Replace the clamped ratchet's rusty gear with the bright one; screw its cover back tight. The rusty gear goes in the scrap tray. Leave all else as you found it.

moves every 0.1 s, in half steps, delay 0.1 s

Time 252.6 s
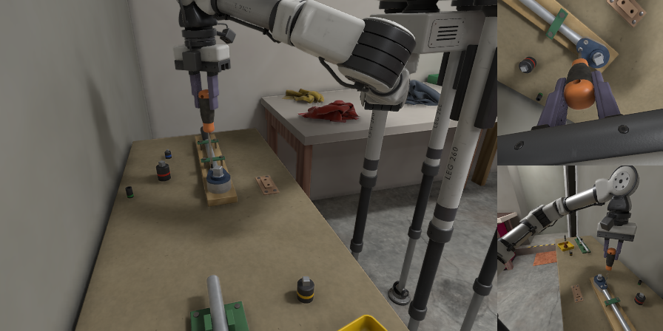C525 R474545422501600501584500445029e547513376

R501504501500616500500e499496501
R500504500500608500500
R500504500500570500500
R500504500501528499500
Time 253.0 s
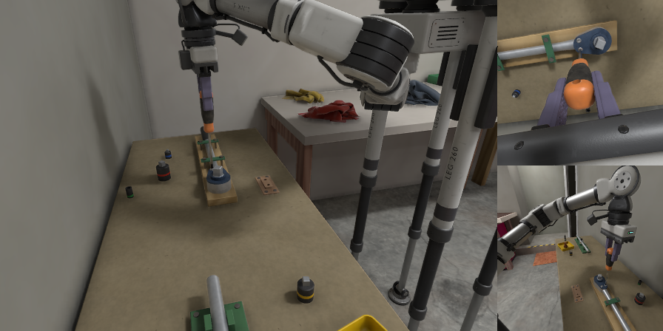C525 R475545422501600500520500402029e546513376

R500504500501506499500
hold
hold
R500498500501484499500
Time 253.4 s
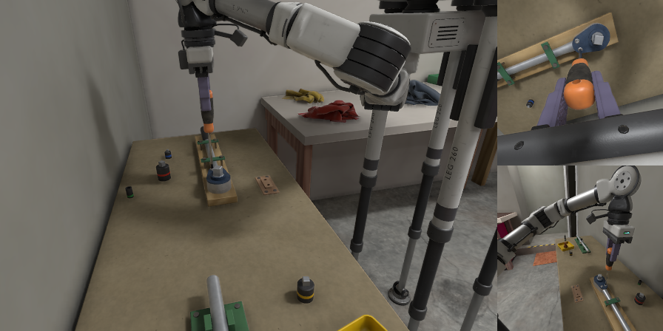C525 R474545422502600500507500400029e546515376

R500492503501464499500
R500490503500430500500e514466508
R501494501500402500500e520458508
R500498500500386500500
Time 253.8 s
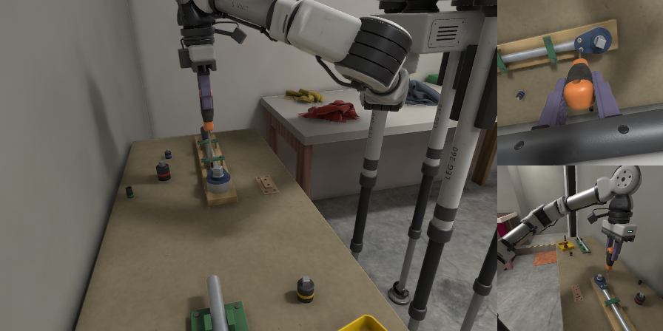C525 R474544423502600501532500405029e547511377

R500500500500384500500
R500500500500382500500e513480504
R500498500503382500500e507494501
R497498500503382500500e503504497
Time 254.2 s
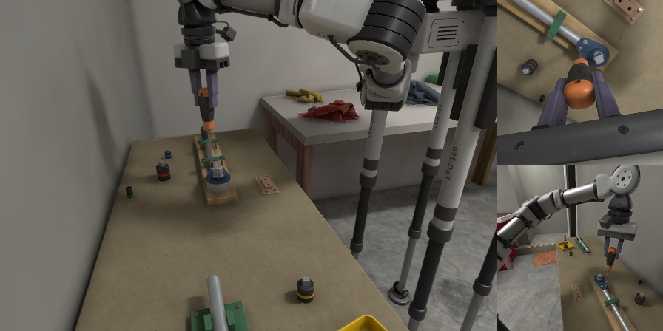C525 R475544423501600501591500459029e551504378

R499500499500382500500e500506497
R500500500500382500500e501500499
R500500500500382500500e500504497
R500498500500382500500e503494503
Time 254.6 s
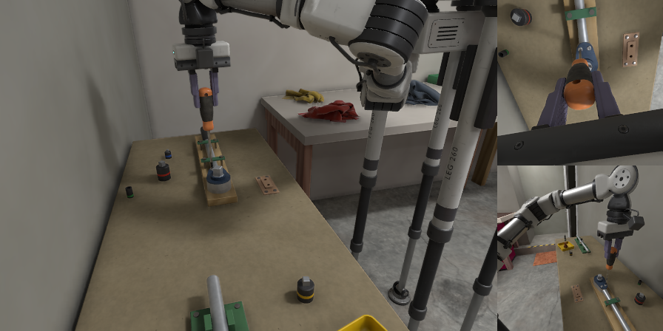C525 R474544423499600502592500540029e551505378

R500500500500384500500e500500500
R500500500500382500500e501496501
R500500500503382500500e499502499
R500500500500382500500e497504500
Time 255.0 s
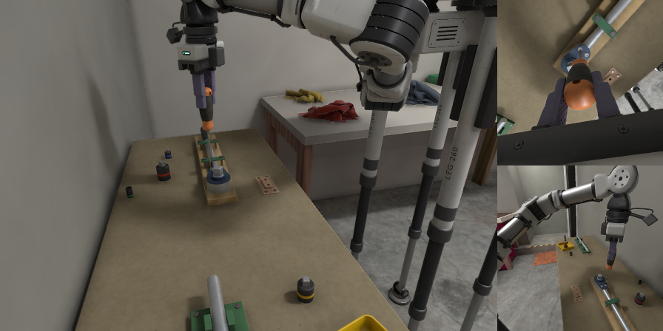C525 R474544423498600500532500595029e552505378

R500500500500382500500e499498501
R500500500500382500500e497496503
R501498499500382500500e500494503
R500500500501382499500e496504501
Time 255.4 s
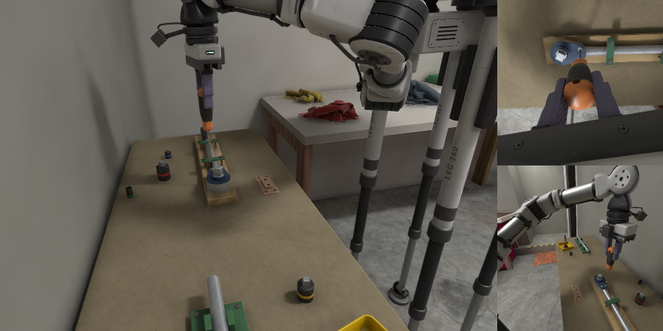C525 R474544422498600499451500587029e551504378

R500500500501382499500e499494504
R500500500500382500500e496500501
R501498499500390500500e500494503
R500500500500430500500
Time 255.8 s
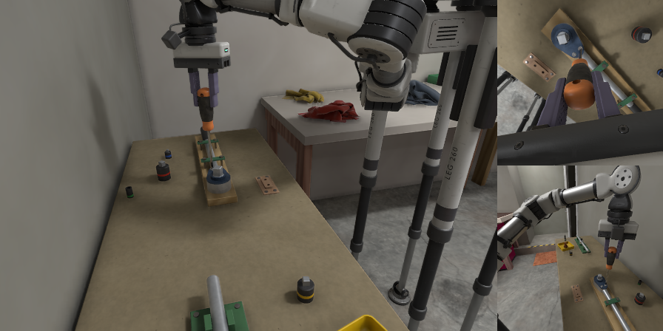C525 R474544422500600498402500521029e551504378

R500500500500472500500
R500500500500494500500
hold
hold
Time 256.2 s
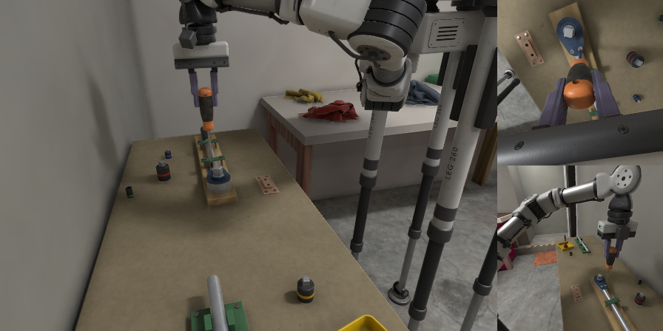C525 R474544422500600498400500490029e551503379

R500500500500488500500
R499502501500478500500
R500506500500482500500
R500510500500500500500
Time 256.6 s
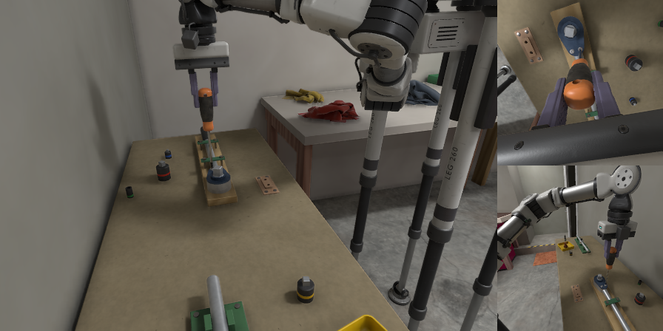C525 R474544422500600498402500482029e551502379

R500508500500544500500
R500504500500586500500
R499504499500610500500
R499504499500614500500
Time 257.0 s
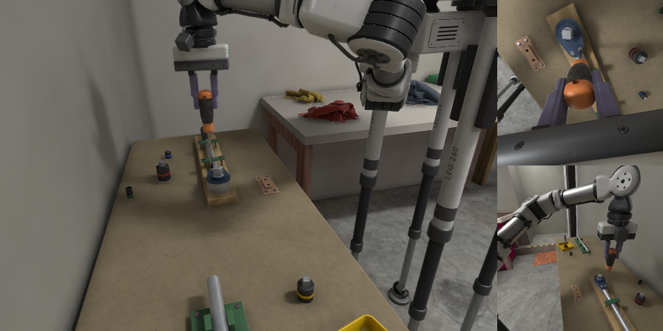C525 R474545422500600498400500508029e550505378

R500504500500616500500e483550486
R500504500500616500500e486542489
R500504500500616500500e497516494
R500504500500616500500e501506496
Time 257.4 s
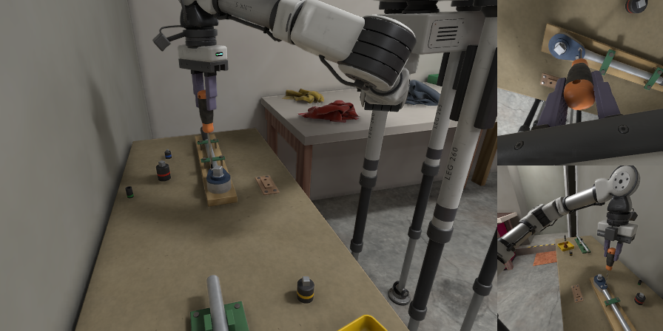C525 R474545422499600499437500578029e547513376

R500504500500616500500e506500497
R499504501500614500500
R499504501500614500500e504500499
R499504501500616500500
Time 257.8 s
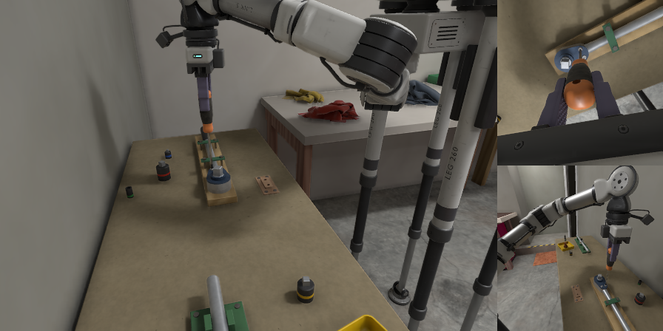C525 R474545422498600500512500599029e547514375

R500504500500616500500e504498499
R500504500500616500500e500502500
R500504500500614500500e506492500
R500504500500614500500e497504500
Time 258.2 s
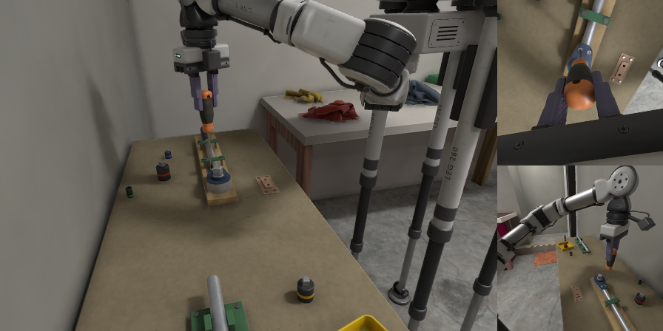C525 R474545422499600501581500559029e547514375

R500504500500614500500e497502500
R500504500500616500500e493506501
R500504500500616500500e499498501
R500504500500614500500e499500501
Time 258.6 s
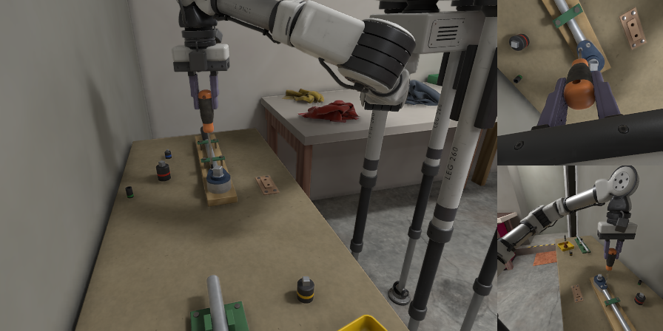C525 R474545422500600502598500482029e547514376

R500504500500614500500e499498501
R500504500500614500500e496500501
R500504500500614500500e494504500
R500504500500608500500e499498501
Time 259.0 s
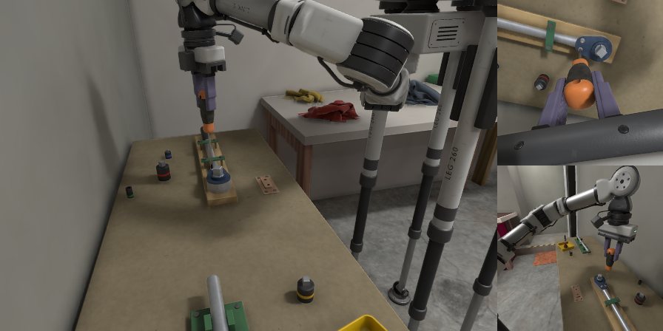C525 R474545422501600501555500417029e547513376

R500504500500570500500
R500504500500528500500
hold
hold
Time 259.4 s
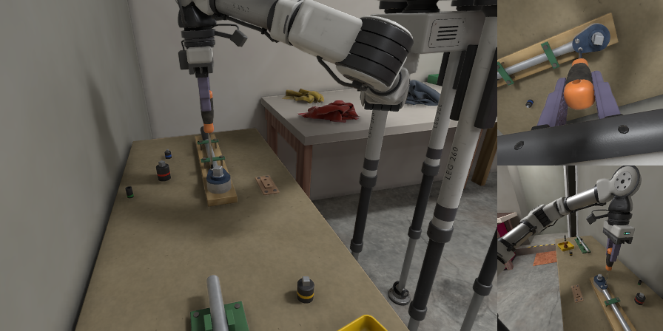C525 R474545422502600500507500400029e546513376

R500498500501484499500
R500492500501464499500
R500490500500430500500e514468508
R500492500500402500500e521458510
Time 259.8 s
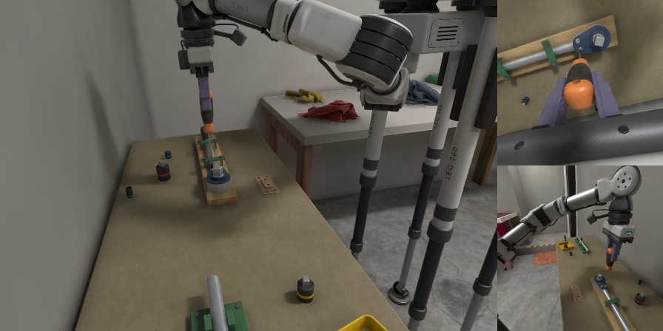C525 R474545422502600500518500402029e547512376

R499498501500386500500e523456511
R499500501501382501500e511482503
R500500500501382501500
R500500500503382500500e506502497
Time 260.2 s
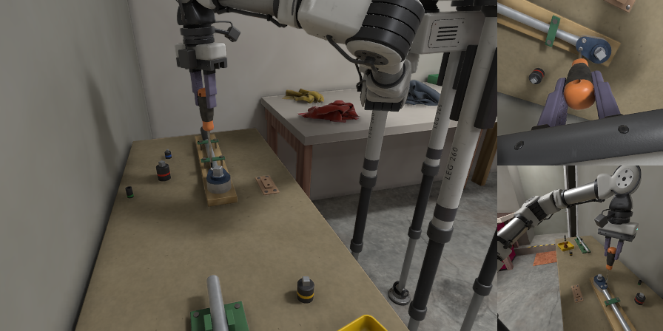C525 R474544423501600501581500441029e550505378

R500498500501382499500e501500499
R500500500501382499500e499508496
R499500499500382500500e500504497
R500500500500382500500e501502499
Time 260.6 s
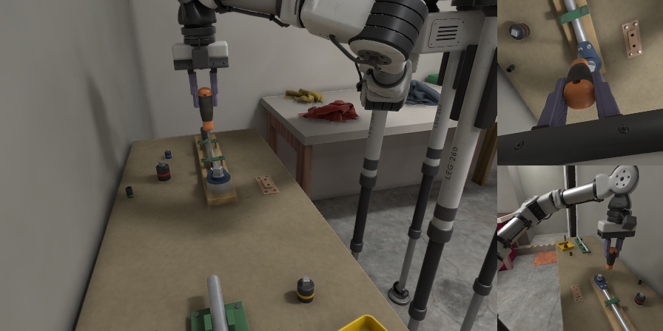C525 R474544422500600502598500521029e551504378

R499498501500382500500e499504499
R500498500500382500500e503494503
R500500500500384500500e501498501
R500500500500382500500e501496501
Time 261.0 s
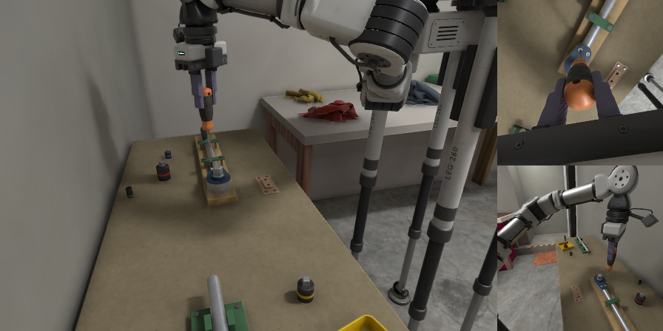C525 R474544423499600501559500581029e551505378

R500500500501382499500e497502500
R499500499500382500500e496504499
R500500500500382500500e499500501
R500500500500382500500e499498501
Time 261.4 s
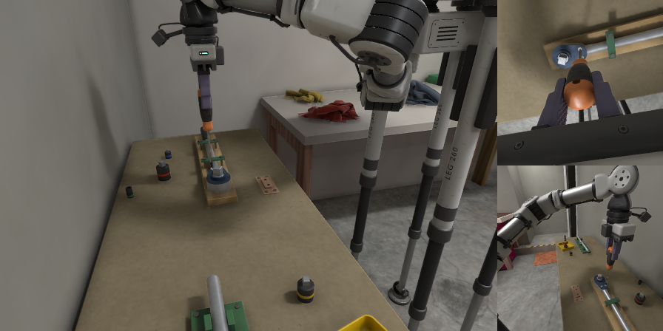C525 R474544422498600499470500595029e551505378

R501500499500382500500e501492504
R500500500500382500500e497496503
R500500500500382500500e499494504
R500500500501390499500e493508499
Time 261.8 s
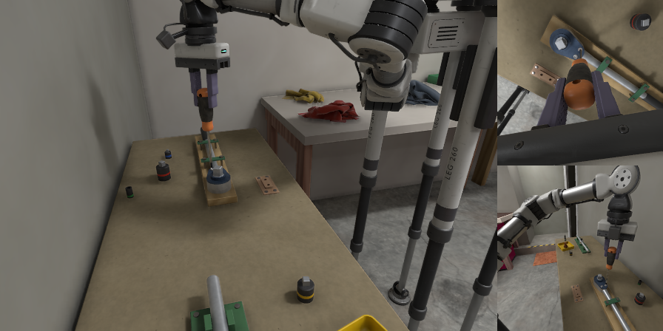C525 R474544422499600498409500541029e551504378

R501498499501428499500e493514496
hold
R500500500
hold
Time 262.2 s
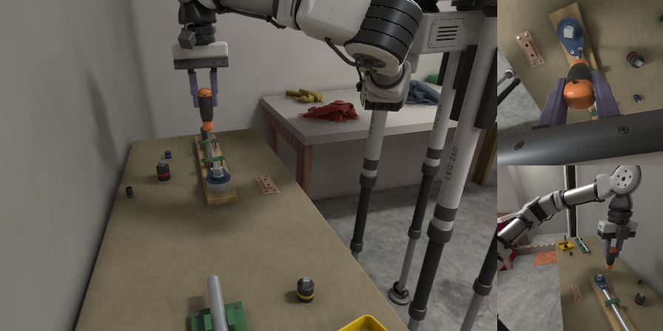C525 R474544422501600498401500490029e550505378

hold
hold
R500500500500488500500
R500502500500476500500
